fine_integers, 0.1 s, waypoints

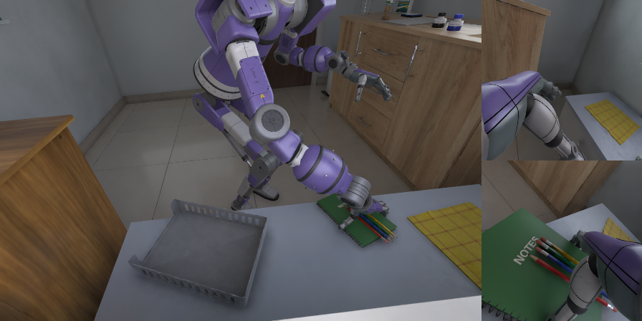R 555 -129 0, -1 -4 -100, 40 91 -4, 96, tips 16 -37 106, 21 131 106, 4 133 109, -13 130 106. L 418 261 273, 50 -58 -64, -79 -61 -6, 96, tips 15 12 123, 21 -106 124, 4 -106 125, -13 -107 122. Camera 617 -750 657, -55 59 -59, 76 65 -7
55467,-12886,3,-6475,-30730,579,9600,1621,-3696,10557,2091,13058,10594,445,13257,10909,-1259,12954,10556,41787,26126,27324,23031,-11782,11136,9600,1503,1196,12309,2111,-10565,12424,395,-10619,12530,-1256,-10690,12154

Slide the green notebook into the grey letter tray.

55148,-13101,-701,-6439,-30675,795,9600,1521,-3196,10957,2091,12657,10897,446,12654,11116,-1256,12849,10605,41889,26075,27269,22974,-11802,11153,9600,1501,1195,12310,2112,-10563,12425,395,-10616,12531,-1257,-10692,12153
